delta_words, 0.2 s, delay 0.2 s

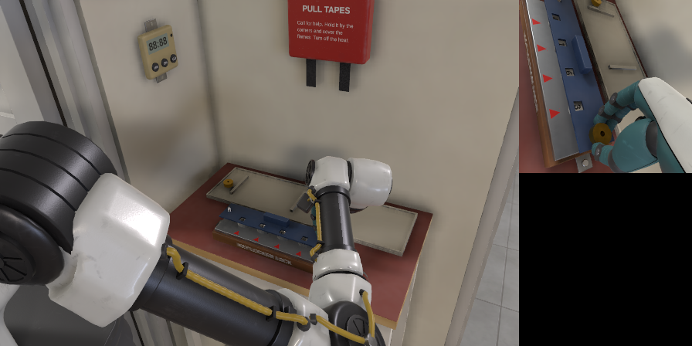R 102 595 664, 0 100 0, -32 0 95, 17, tips 12 30 124, 24 63 126, 7 63 126, -10 40 62, -21 39 56. Base. Camera 1525, -4 54 84, 100 6 0

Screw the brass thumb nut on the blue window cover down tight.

R up 1 near 1 cw 37 close 15t508534485i497478492m499482492r500501496l500501497 B500500500
